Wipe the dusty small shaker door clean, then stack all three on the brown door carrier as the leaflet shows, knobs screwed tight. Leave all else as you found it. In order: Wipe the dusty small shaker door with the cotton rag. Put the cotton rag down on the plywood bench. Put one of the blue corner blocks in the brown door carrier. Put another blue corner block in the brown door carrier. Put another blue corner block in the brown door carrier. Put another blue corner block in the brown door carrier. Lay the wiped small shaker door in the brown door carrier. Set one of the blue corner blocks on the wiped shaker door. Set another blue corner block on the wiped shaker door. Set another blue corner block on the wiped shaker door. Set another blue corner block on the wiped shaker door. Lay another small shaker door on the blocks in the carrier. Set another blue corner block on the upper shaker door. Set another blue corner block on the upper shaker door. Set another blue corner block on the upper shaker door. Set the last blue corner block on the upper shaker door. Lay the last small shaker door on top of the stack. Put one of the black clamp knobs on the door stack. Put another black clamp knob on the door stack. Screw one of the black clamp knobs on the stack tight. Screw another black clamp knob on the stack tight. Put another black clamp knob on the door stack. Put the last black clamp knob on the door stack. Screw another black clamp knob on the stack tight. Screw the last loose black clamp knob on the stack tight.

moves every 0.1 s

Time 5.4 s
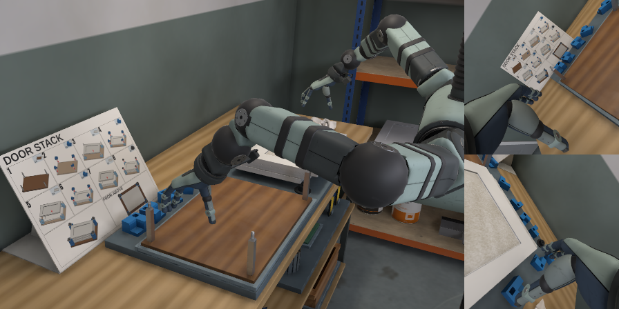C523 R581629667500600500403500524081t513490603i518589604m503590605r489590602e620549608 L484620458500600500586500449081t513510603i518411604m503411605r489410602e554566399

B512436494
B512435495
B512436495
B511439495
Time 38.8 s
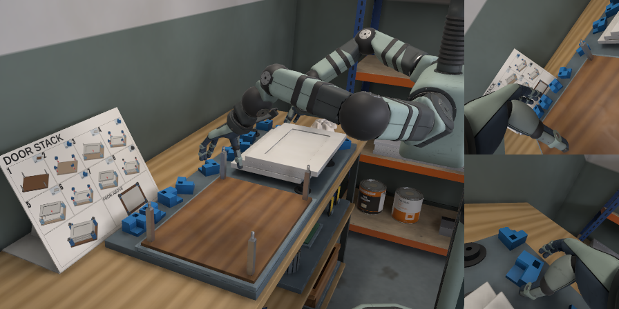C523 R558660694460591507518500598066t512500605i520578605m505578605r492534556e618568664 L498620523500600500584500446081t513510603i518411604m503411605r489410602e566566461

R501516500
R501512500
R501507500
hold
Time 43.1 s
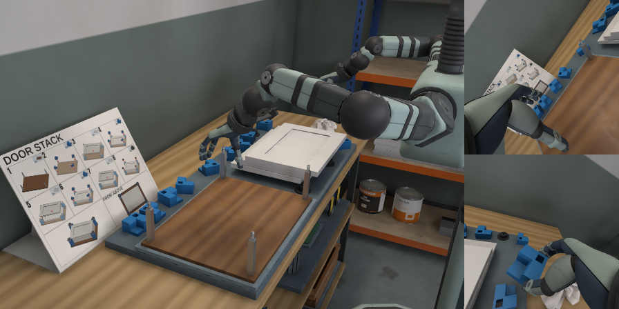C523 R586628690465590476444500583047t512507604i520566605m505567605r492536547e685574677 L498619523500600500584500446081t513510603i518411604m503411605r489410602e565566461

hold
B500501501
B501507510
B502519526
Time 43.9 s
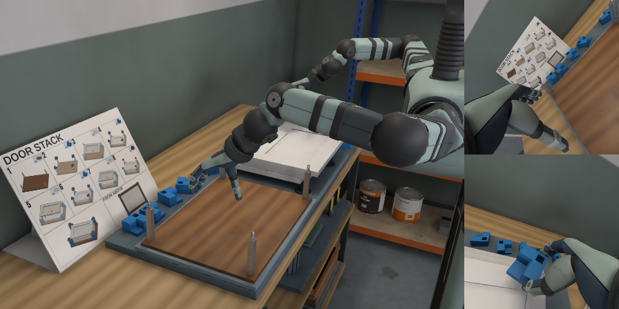C523 R556628661470591471431500573047t512507604i520566605m505567605r492536547e656573665 L496620482501600501592500461081t513510603i518411604m503411605r489410602e573567433

B502535550
Rt503524497 B502524534
B501511516
B502508512
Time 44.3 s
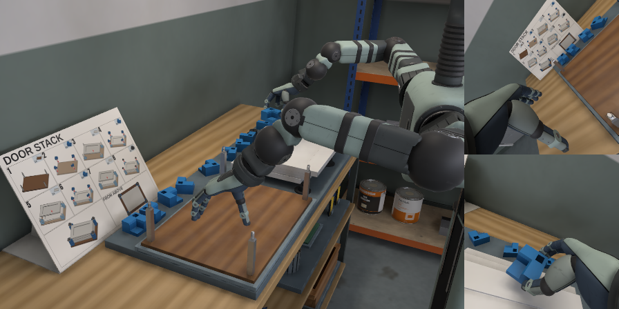C523 R539628640473591468424500565047t513507605i520566605m505566605r492536547e638574655 L500620455500600501596500471081t513510603i518411604m503411605r489410602e581566415

R502501504499500500500 B507515524
B511528542
B514538555
B515543561
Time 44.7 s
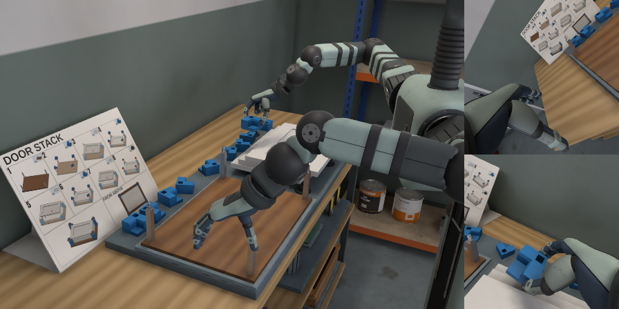C523 R522628620477590464417501556047t513507605i520566605m505566605r492536547e618573644 L503619432500600500598500482081t513510603i518411604m503411605r489410602e588566399

B515541560
B512534549
B508523534
B503511516
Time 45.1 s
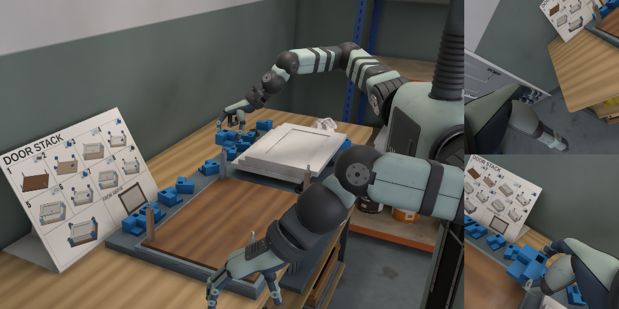C523 R502628584482591462410500543047t514507605i520566605m505566605r492536547e594574625 L511620396500600501600500496081t513510603i518411604m503411605r489410602e601566378

hold
hold
Rt500524496
hold
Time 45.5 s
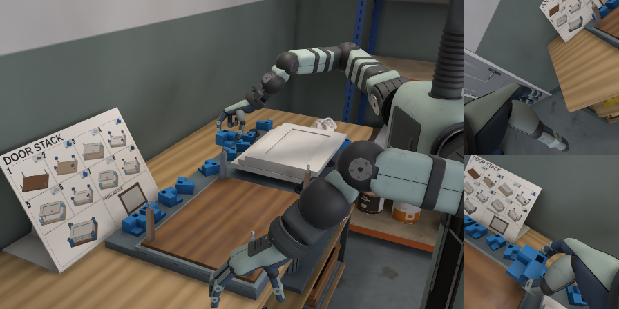C523 R502628585482590461410501543047t513507605i520566605m505566605r492536547e593573624 L512619397500600500600500497081t513510603i518411604m503411605r489410602e601566378

hold
hold
hold
hold
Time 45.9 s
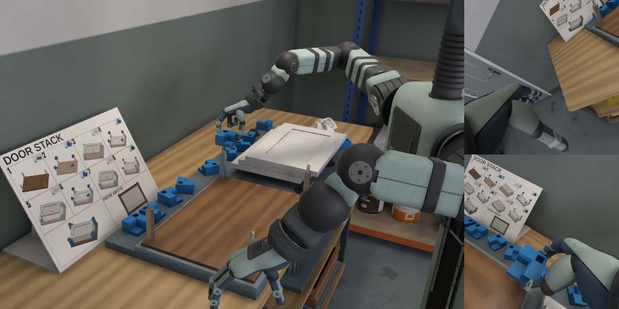C523 R501628584482591461409501543047t512507605i520566605m505566605r492536547e593573624 L512620396500600500600500497081t513510603i518411604m503411605r489410602e601566378

hold
R500501500
R499502500
Re498502500
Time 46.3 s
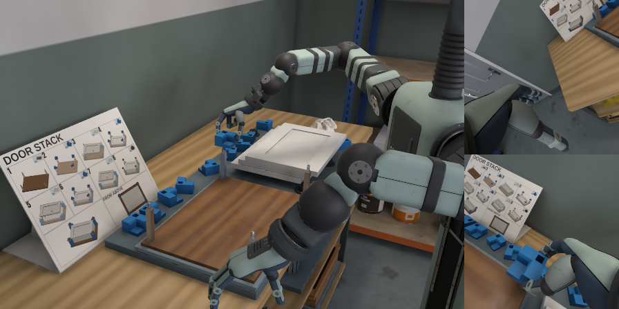C523 R501629584482591461409501542047t512507605i520566605m505566605r492536547e592573624 L512620396500600500600500497081t513510603i518411604m503411605r489410602e601566377

R500500501
R501500501
hold
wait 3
R501499499
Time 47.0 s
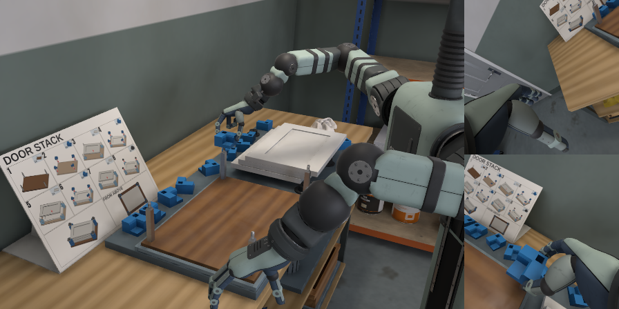C523 R501629585482591461410501543047t512507605i520566605m505566605r492536547e592574624 L512620396500600500600500497081t513510603i518411604m503411605r489410602e601566377

hold
hold
Rt503524496
hold
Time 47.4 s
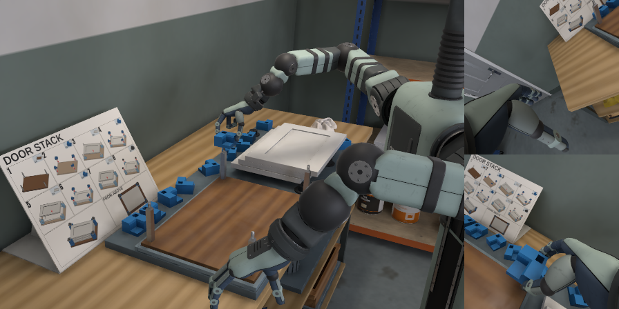C523 R501629584482591461409501543047t513507605i520566605m505566605r492536547e592574624 L512620396500600500600500497081t513510603i518411604m503411605r489410602e601566377

R501500500
R501506499e498503500
R500513498e496506500
R500517498
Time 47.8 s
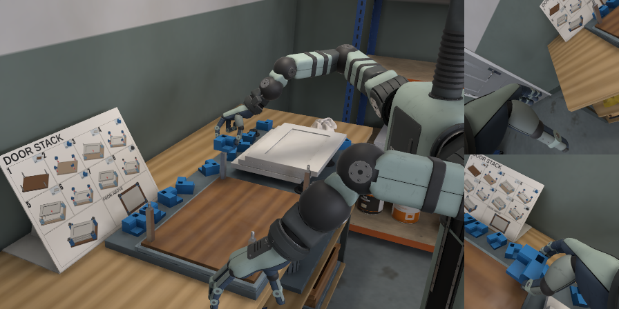C523 R501632584482590461410501543047t514507605i520566605m505566605r492536547e591575624 L512620396500600500600500497081t513510603i518411604m503411605r489410602e601566378

R501517499501500501500
R501515500
R502513500500500500500t500524497
R502509500
